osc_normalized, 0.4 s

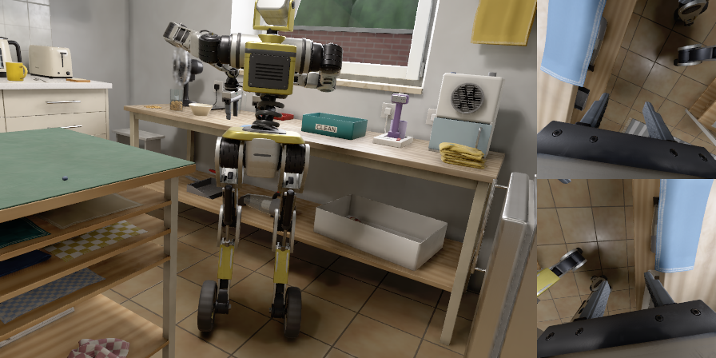R 354 19 862, 13 -5 -99, 92 -38 14, 60. L 410 161 862, 13 -5 -99, -92 38 -14, 59. Base. Camera -1523 -3 1121, 96 -2 -28, 1 -100 8

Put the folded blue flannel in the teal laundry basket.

[0.025, -0.004, -0.020, -0.052, -0.083, -0.042, -0.10, 0.053, -0.011, -0.019, -0.052, -0.084, -0.042, -0.14, 0.000, 0.000, 0.000]
